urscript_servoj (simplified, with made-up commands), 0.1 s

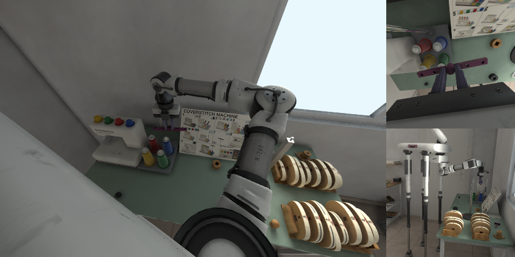R joints 7 107 -90 104 -72 86 71, 579 355 1035, -2 0 -100, 42 -91 -1, 21. Torso joints 688. Base. Head 29 46. Camera 241 39 1481, 61 33 -72, 48 -88 0
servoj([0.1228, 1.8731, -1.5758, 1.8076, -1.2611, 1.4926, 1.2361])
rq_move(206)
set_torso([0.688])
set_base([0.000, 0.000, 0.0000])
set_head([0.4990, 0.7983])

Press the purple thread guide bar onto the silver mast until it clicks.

servoj([0.0140, 1.8974, -1.5730, 1.6286, -1.2334, 1.5448, 1.2046])
rq_move(235)
set_base([0.000, 0.000, 0.0001])
